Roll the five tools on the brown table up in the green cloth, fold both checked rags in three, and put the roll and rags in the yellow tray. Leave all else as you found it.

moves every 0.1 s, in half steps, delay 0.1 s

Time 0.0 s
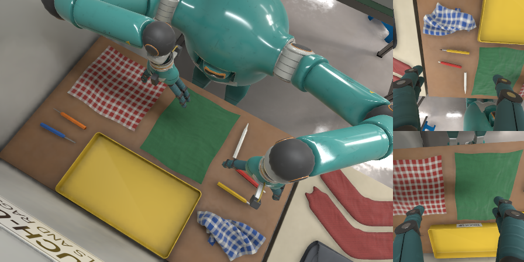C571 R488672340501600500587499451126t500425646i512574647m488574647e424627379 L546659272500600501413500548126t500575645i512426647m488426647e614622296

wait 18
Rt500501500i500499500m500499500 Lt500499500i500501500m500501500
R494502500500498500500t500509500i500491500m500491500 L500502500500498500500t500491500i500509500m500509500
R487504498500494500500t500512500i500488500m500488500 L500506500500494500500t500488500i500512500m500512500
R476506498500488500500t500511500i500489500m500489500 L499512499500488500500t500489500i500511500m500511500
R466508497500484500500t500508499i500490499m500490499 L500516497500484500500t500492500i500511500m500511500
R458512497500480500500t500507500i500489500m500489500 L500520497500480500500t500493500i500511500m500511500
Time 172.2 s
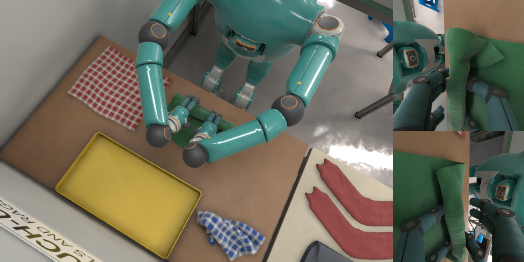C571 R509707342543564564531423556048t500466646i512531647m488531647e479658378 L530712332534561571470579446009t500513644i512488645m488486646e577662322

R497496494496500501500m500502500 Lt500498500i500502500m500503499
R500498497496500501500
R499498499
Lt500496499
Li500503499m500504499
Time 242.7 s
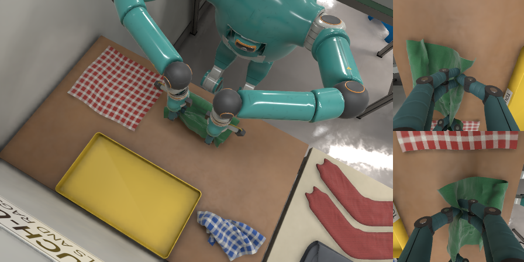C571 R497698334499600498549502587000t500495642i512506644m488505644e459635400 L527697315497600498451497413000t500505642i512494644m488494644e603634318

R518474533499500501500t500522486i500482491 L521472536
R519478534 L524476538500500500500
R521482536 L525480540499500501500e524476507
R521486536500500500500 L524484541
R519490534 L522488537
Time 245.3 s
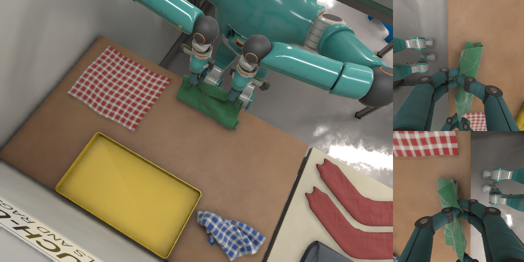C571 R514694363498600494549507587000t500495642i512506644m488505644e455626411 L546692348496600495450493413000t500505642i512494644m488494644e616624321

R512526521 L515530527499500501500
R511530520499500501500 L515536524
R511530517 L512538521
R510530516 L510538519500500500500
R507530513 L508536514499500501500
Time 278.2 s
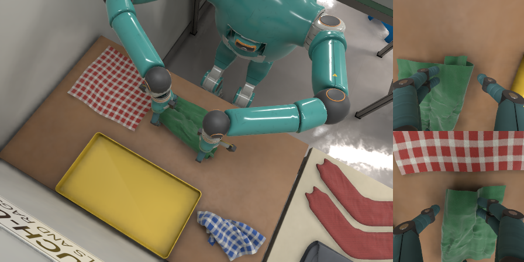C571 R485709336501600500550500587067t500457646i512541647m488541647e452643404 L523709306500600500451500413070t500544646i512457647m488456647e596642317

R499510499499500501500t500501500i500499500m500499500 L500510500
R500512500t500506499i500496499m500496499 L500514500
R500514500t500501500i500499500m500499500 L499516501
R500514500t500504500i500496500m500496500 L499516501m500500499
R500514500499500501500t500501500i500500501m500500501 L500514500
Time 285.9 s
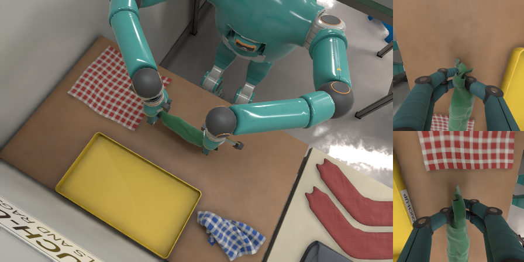C571 R482692329505600507549492587000t500493642i512508644m488509645e460639397 L525692306504600508450509414000t500506642i512492645m488493644e596637319

hold
hold
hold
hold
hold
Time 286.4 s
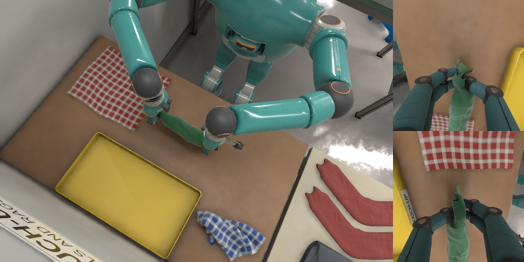C571 R482692329505600507549492587000t500493642i512508644m488509645e460639397 L525692306504600508450509414000t500506642i512492645m488493644e596637319

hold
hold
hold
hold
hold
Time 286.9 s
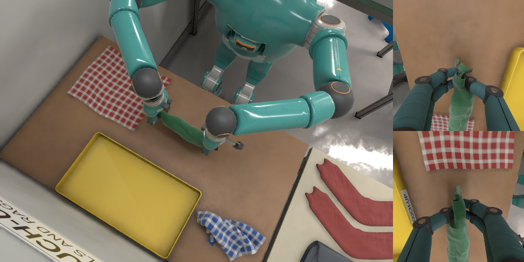C571 R482692329505600507549492587000t500493642i512508644m488509645e460639397 L525692306504600508450509414000t500506642i512492645m488493644e596637319

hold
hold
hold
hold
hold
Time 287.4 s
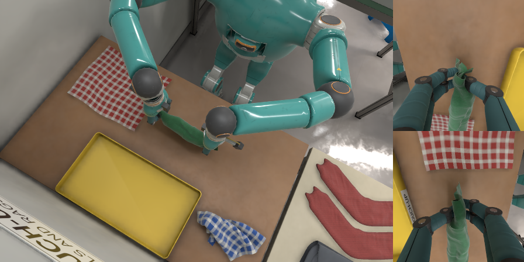C571 R482692329505600507549492587000t500493642i512508644m488509645e460639397 L525692306504600508450509414000t500506642i512492645m488493644e596637319

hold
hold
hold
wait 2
B501500500
hold
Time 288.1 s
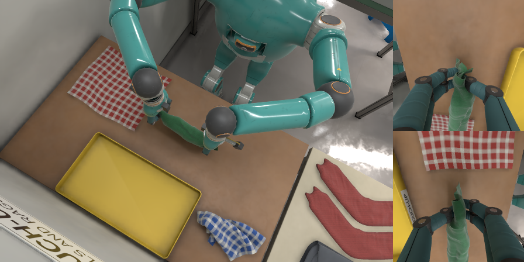C571 R482692329505600507549492587000t500493642i512508644m488509645e460639397 L525692306504600508450509414000t500506642i512492645m488493644e596637319

B502500500
B502500500
B503500500
B503500500
B503500500
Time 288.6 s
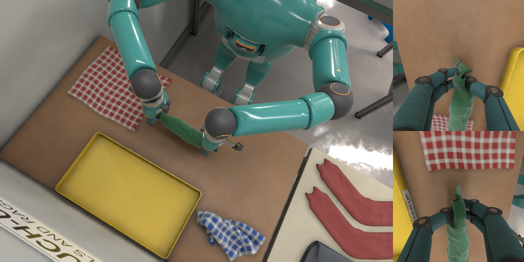C571 R482692328505600507549492587000t500493642i512508644m488509645e459639396 L525692305504600508450509414000t500507642i512492645m488493644e595637318

B503500500
L500500500 B504500500
B504500500
B504500500
B504500500
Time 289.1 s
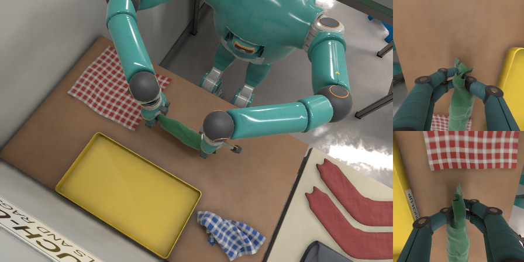C571 R481692326505600507549491587000t500493642i512508644m488509645e458639394 L524693303504600508450509414000t500507642i512492645m488493644e594637316

B505500500
B505500500
B505500500
B505500500
B505500500
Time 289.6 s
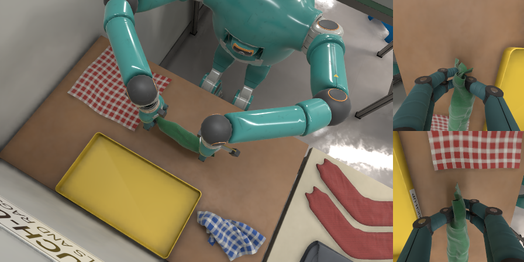C571 R480692324505600507549492587000t500493642i512508644m488509645e457639392 L522693300504600508450509414000t500507642i512492645m488493644e593637314

B506500500
B506500500
B506500500
B505500500
B505500499
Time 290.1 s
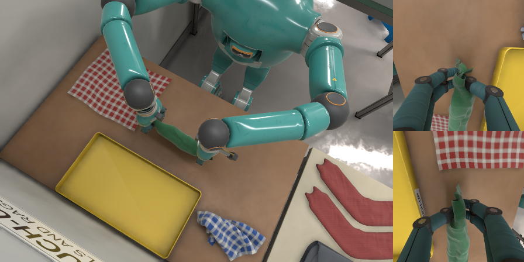C571 R478692321505600507549491587000t500493642i512508644m488509645e455639389 L521693298504600508450509414000t500507642i512492645m488493644e591637311

B505500499
B505500500
B505500500
B505500500
B505500500
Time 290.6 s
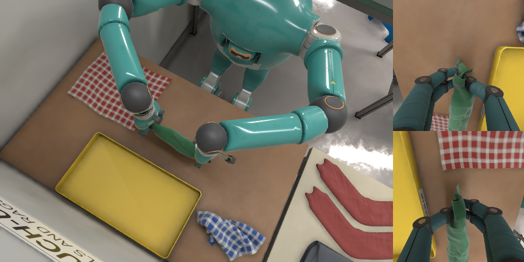C571 R477692319505600507549492587000t500493642i512508644m488509645e454639387 L519693296504600508450509414000t500507642i512492645m488493644e590637309

B505500500
B504500500
B504500500
B504500500
B503500500
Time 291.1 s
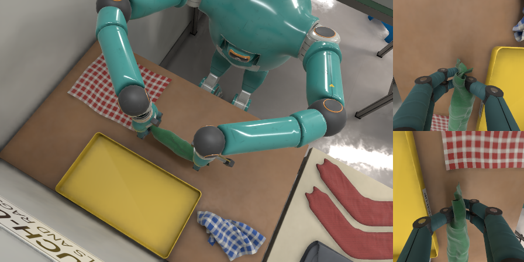C571 R475692317505600507549492587000t500493642i512508644m488509645e453639385 L518692294504600508450509414000t500507642i512492645m488493644e589637307

B503500500
hold
B502500500
B502500500
hold
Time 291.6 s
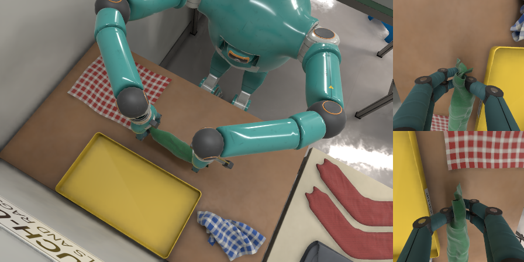C571 R475692316505600507549492587000t500493642i512508644m488509645e452639384 L517692292504600508450509414000t500506642i512492645m488493644e588637305

B501500500
hold
hold
hold
B501500500
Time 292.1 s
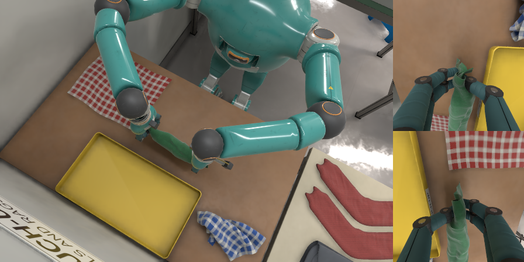C571 R474692315505600507549491587000t500493642i512508644m488509645e452639383 L517693292504600508450509414000t500507642i512492645m488493644e588637305

hold
B502500500
B502500500
B503500500
B503500500
